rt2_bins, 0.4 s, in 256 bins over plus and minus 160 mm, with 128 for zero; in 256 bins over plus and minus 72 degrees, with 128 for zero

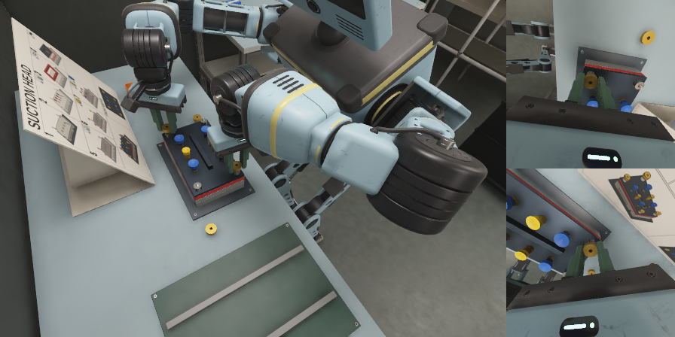R 540 -94 95, 0 0 -100, 77 -64 0, 23. L 439 95 92, 0 1 -100, 100 -5 0, 23. Base. Camera 627 440 589, -34 -50 -79, -86 50 6

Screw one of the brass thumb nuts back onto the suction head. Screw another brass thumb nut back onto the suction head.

0 128 128 125 128 128 129 212 128 128 128 128 128 128 212 128 128 128
